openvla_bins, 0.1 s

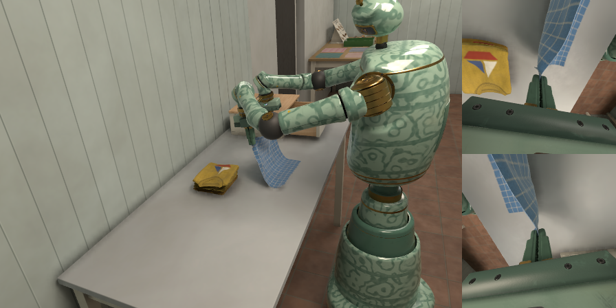R 195 -144 1640, 24 88 41, -88 2 48, 2. L 88 -51 1444, 19 92 33, 86 0 -50, 2. Base. Camera 1558, -9 -90 -43

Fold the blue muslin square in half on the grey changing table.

124 131 132 128 128 128 11 123 131 133 128 128 128 0 128 128 128
